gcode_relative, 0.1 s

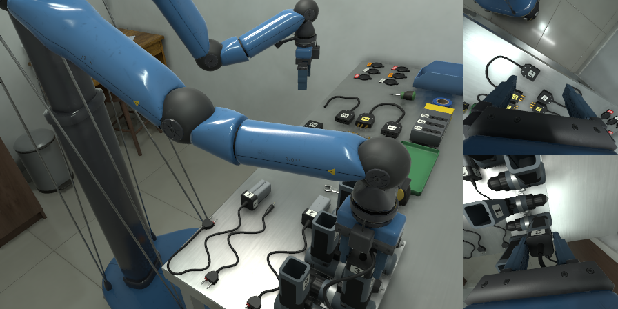R 682 -320 985, -1 -1 -100, 94 -35 0, 48. L 492 392 982, 0 0 -100, 0 100 0, 94. Base. Camera 623 -752 1547, -28 75 -60, 96 28 -10

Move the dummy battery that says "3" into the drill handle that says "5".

T1 G91 G1 X-0.3 Y-0.2 Z0.3 A0.0 B0.0 C0.0 S82.1
